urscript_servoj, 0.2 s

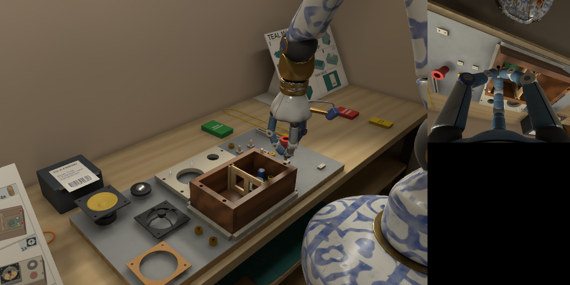R joints 4 20 -13 127 8 33 -103, 405 -98 138, 1 0 -100, 17 98 0, 3, tips 0 -10 146, 8 4 146, -8 5 146. Torso joints 592. Base. Camera -30 545 584, 64 -60 -49, -68 -73 0
servoj([0.0741, 0.3472, -0.2282, 2.2137, 0.1402, 0.5815, -1.8028])
rq_move(249)
set_thumb([0.000, -0.010, 0.146])
set_index([0.008, 0.004, 0.146])
set_middle([-0.008, 0.005, 0.146])
set_torso([0.592])
set_base([0.000, 0.000, 0.0000])

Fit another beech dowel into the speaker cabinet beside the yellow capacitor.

servoj([0.0641, 0.3613, -0.2393, 2.2144, 0.1564, 0.5729, -1.8166])
rq_move(255)
set_thumb([0.000, -0.004, 0.143])
set_index([-0.001, 0.000, 0.141])
set_middle([-0.001, 0.000, 0.141])
set_base([0.000, 0.000, 0.0002])
